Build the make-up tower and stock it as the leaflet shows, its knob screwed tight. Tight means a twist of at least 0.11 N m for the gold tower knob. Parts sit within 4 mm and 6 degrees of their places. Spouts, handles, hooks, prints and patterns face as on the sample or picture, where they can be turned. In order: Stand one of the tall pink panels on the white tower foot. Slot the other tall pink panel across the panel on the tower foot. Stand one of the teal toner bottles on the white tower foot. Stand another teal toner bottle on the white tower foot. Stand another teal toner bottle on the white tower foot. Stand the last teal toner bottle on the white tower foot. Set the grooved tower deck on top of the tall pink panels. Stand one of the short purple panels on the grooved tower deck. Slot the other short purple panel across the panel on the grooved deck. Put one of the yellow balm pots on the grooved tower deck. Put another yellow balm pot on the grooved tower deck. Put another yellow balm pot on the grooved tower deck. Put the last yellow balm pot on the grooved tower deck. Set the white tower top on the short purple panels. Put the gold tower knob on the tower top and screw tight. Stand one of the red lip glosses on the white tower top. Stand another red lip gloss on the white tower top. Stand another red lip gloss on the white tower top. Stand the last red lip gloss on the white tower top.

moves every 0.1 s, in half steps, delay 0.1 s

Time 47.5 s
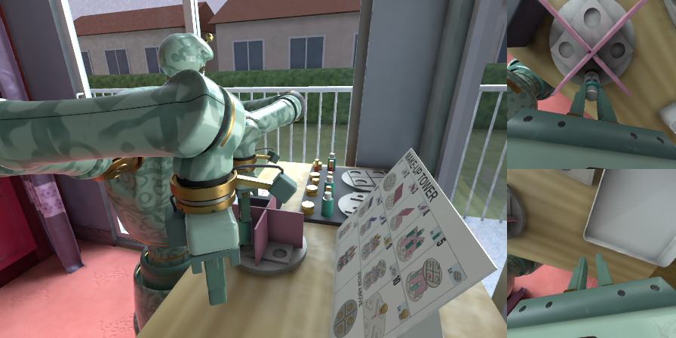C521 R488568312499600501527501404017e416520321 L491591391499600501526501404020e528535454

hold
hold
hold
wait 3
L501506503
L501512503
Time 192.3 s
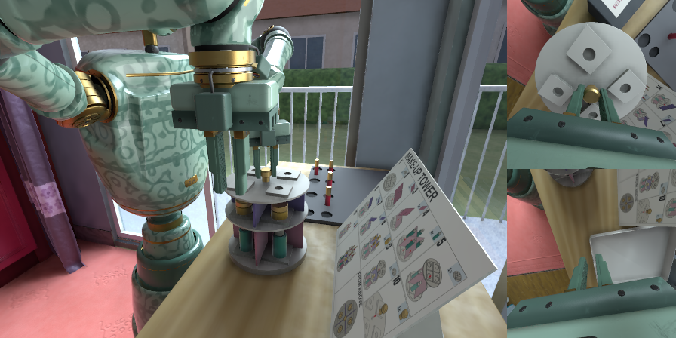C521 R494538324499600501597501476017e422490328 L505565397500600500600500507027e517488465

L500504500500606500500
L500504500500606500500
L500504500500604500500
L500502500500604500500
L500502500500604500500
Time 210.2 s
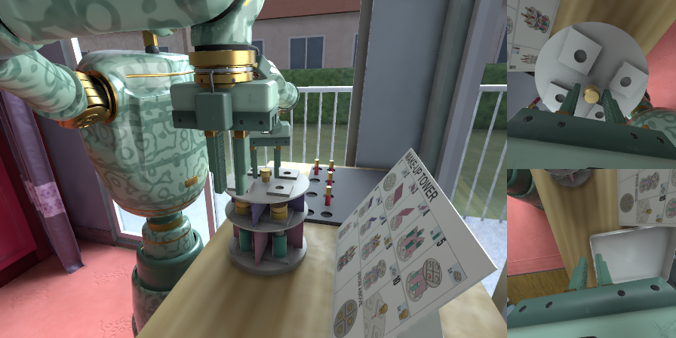C521 R494538324499600501597501476017e422490328 L505565397499600500400499503040e523528466

L497500501
L497486501
L502472504500498500500
L518460517500492500500
L534458533500486500493
L555478552500480500500
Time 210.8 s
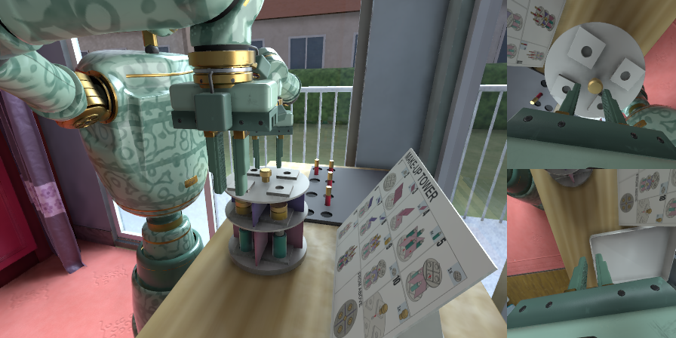C521 R493538324499600501597501476017e422490328 L509556401499600500400499497034e526521470

L570502568500478500500
L575514573500478500500
L577516574500478500500
L578514573502476501500
L576514572502476501500e512508567
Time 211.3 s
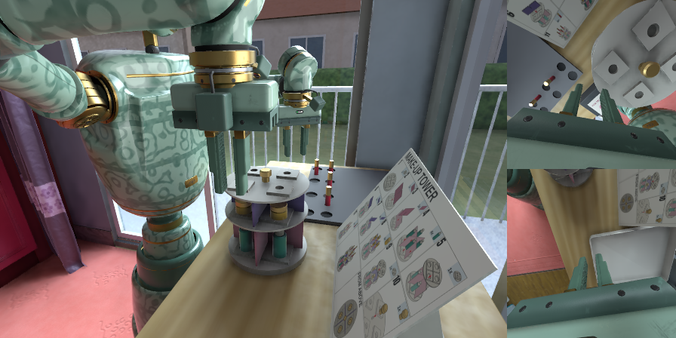C521 R494538324499600501597501476017e422490328 L527558418499600499403499477033e532522487

L575518573501478498500e508516567
L574526572501478498500
L570538568500476500500
L566552561500476500500
L555570552501478498500
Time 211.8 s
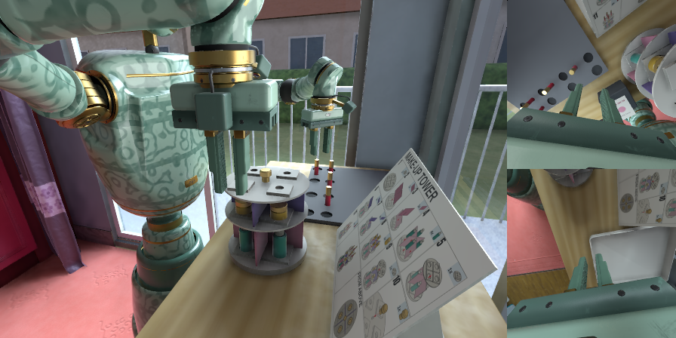C521 R494538324499600501597501476017e422490328 L550567438498600499411498454033e534530508

L545584542501478498500
L530594529501478498500
L519594520501478498500
L508574509498484499500
L502546501498490499500
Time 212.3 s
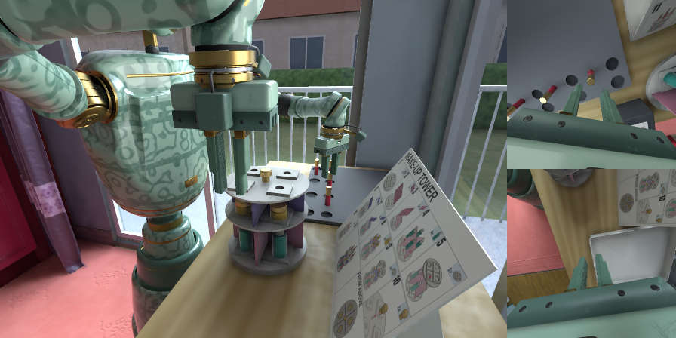C521 R494538324499600501597501476017e422490328 L558590446498600499422498437033e530543513

L498522499
L498508499
hold
hold
Le503490502
Le510468506
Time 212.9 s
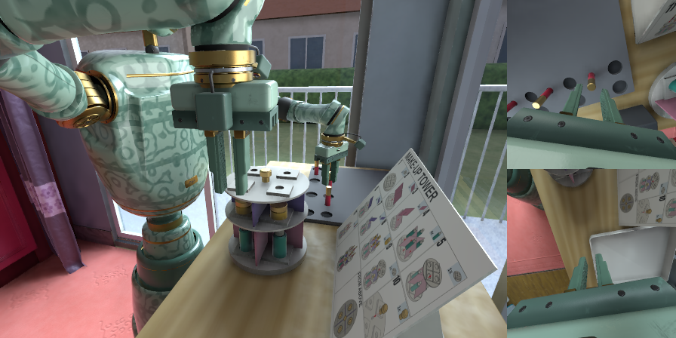C521 R494538324499600501597501476017e422490328 L558593445499600499423498436033e529545513

Le515452506
Le515448506
Le512446503
L498500499e511444502
Le509446496
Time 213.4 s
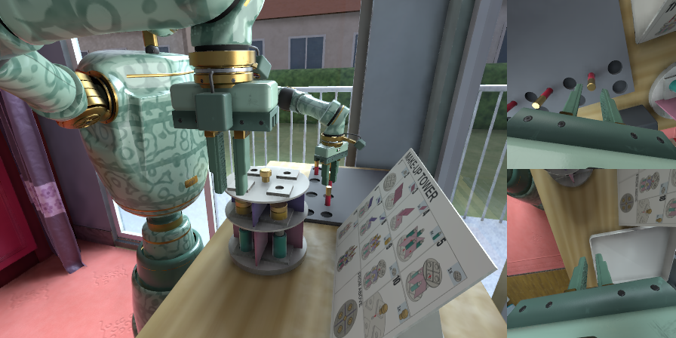C521 R494538324499600501597501476017e422490328 L558593445499600499424499436033e533534514

Le507450495
Le506450494
hold
hold
hold
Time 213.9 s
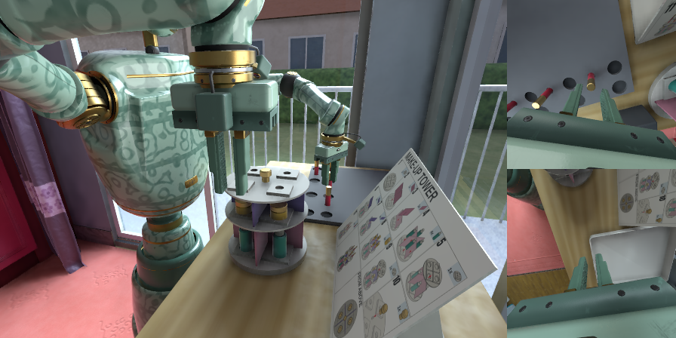C521 R494538324499600501597501476017e422490328 L558592445499600499424499435033e534522513

L499512502e499496502
L499524502
L500534500
L500540500
L499536502
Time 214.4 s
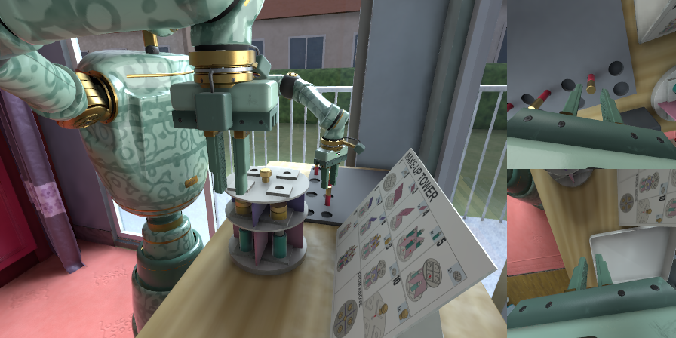C521 R494538324499600501597501476017e422490328 L558598445499600499424499435033e534525512

L499526502
L500516500
hold
hold
L497500501500500500481
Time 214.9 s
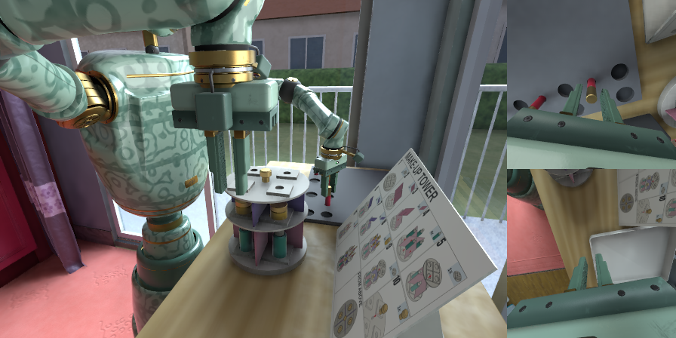C521 R494538324499600501597501476017e422490328 L558603446499600499424499435033e534527511

hold
hold
hold
hold
hold
L500500500500500500497
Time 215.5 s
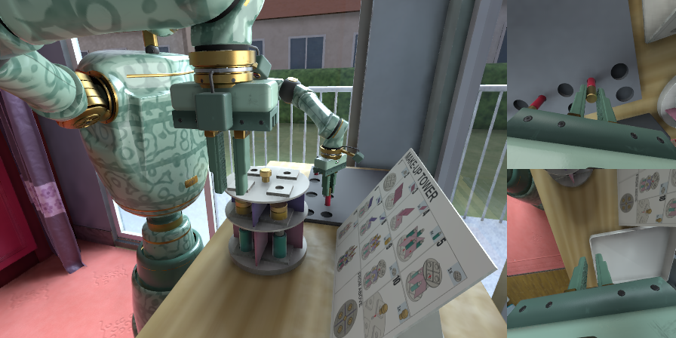C521 R494538324499600501597501476017e422490328 L558603446499600499424498435016e534527511

L500488500
L500470500
L498444499500494500500
L495424497500486500500
L490410494500484500500e500440507
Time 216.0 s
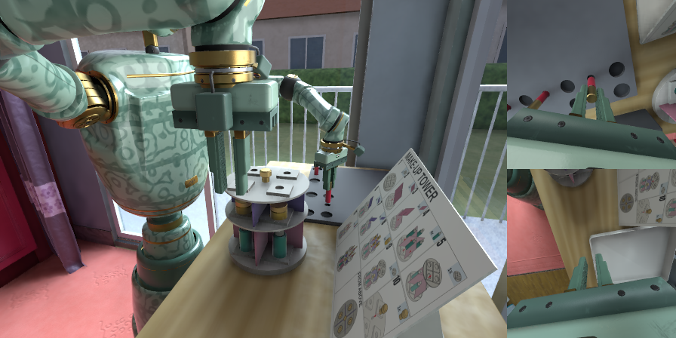C521 R494538324499600501597501476017e422490328 L558593445499600499426499433016e534521513

L484404488500482500500e499432497
L476402482500482500500
L468406475500482500500
L461412468502482501500
L456418461502482501500
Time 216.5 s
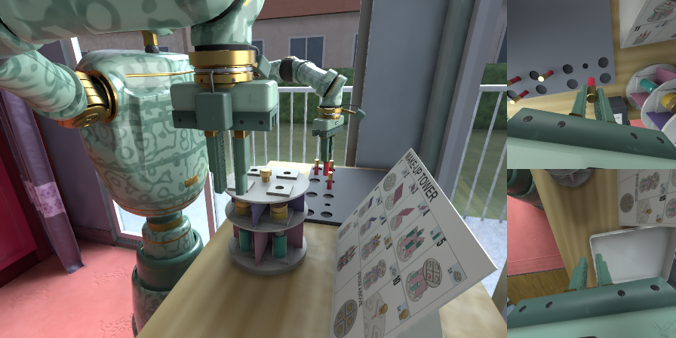C521 R494538324499600501597501476017e422490328 L553569442500600499437499422016e534507512

L445428455500482500500
L437438450499482502500e484442459
L432448445499482502500e481442450
L429456439500482500500e478450441
L426466437500482500500e475454439
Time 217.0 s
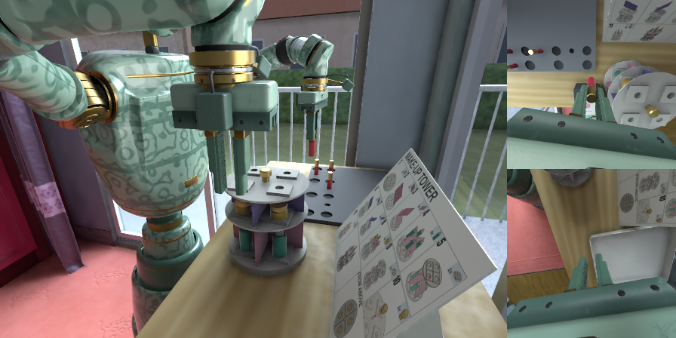C521 R494538324499600501597501476017e422490328 L535548427499600499454499411016e529489498

L423474437499482502500
L423482437499482502500
L422486435500482500500
L422488435500482500500
L420490435499482502500e455472430
